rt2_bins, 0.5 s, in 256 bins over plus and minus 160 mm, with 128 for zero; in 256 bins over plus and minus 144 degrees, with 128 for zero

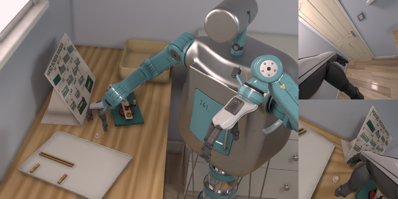R 301 -475 72, 0 0 -100, 11 -99 0, 83, tips 15 -1 125, 24 97 126, 6 97 125. L 426 267 504, 0 0 -100, -100 0 0, 96, tips 15 12 123, 21 -106 124, 4 -106 125. Base. Camera 1133 766 1188, -56 -62 -55, -76 65 5

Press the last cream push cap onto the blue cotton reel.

0 127 128 128 128 128 128 44 128 132 128 128 127 128 128 124 128 128 128 128 128 128 128 0 128 128 128 128 128 128 128 128 128 128 128 128
